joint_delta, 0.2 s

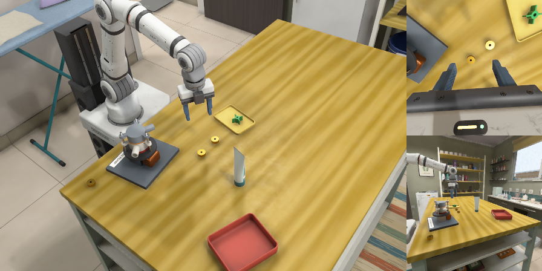R joints 3 11 95 0 74 31, 542 -24 156, 1 0 -100, 56 83 1, 67. Torso joints 459. Camera 1236 -738 1025, -49 52 -70, 77 63 -7

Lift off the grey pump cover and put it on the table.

R550464500501541614509
